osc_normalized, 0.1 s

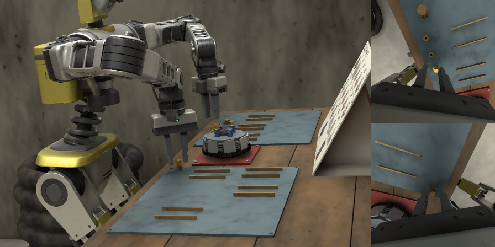R 285 -129 32, 0 0 -100, -86 -51 0, 28. L 279 249 62, 0 0 -100, 87 -49 0, 28. Base. Camera 801 -1585 471, -31 93 -22, 95 29 -10

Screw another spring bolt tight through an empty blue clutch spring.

[0.000, 0.000, 0.000, 0.000, 0.000, 0.000, 0.86, 0.000, 0.000, 0.000, 0.000, 0.000, 0.000, 0.50, 0.000, 0.000, 0.000]
